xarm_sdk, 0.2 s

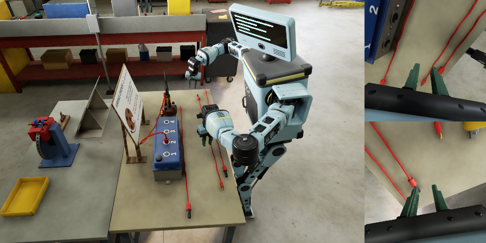R 389 -445 144, 3 -13 -99, 98 -19 6, 31. L 361 204 176, 3 5 -100, -96 -28 -5, 26. Base. Camera 524 1100 1083, -3 -77 -64, -100 5 -1
right.set_servo_cartesian([388.5, -445.0, 143.6, 176.6, 7.1, 78.6])
right.set_gripper_position(237)
left.set_servo_cartesian([360.7, 203.8, 176.2, -177.3, 2.2, -73.4])
left.set_gripper_position(198)
base.move(0.0, 0.0, 0.0)

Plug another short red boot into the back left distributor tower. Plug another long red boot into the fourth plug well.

right.set_servo_cartesian([366.0, -442.8, 119.2, 177.4, 14.8, 84.3])
left.set_servo_cartesian([340.1, 246.9, 150.9, -177.6, 9.4, -77.4])
